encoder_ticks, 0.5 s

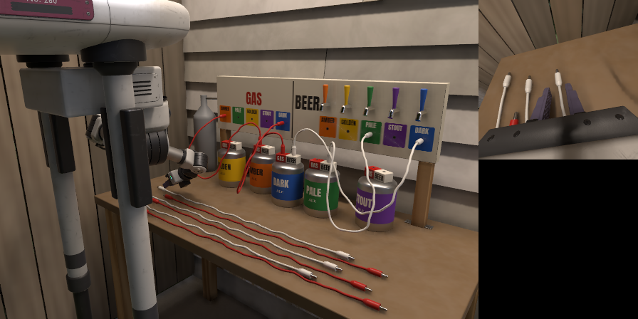R joints -80 89 117 100 147 92 -123, 640 452 42, -2 83 -55, 100 2 -1, 28. Torso joints 649. Base. Camera -215 -724 539, 71 65 -27, 67 -74 -1
1132,3059,3376,3185,3718,3099,645,28,649,0,0,2048

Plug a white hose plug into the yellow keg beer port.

1120,3049,3393,3125,3739,3028,675,28,649,0,0,2048
